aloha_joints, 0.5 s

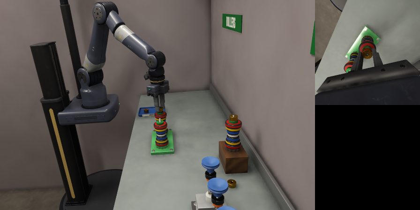R joints 34 36 87 0 57 1, 440 -258 153, 1 0 -100, 58 82 0, 29. Torso joints 520. Base. Camera 487 -1329 580, -5 93 -36, 100 2 -9
[0.597, 0.637, 1.512, 0.001, 0.987, 0.019, 0.26, 0.520, 0.000, 0.000, 0.000]

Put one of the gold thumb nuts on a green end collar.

[0.594, 0.641, 1.513, -0.002, 0.978, 1.133, 0.18, 0.520, 0.000, 0.000, 0.000]
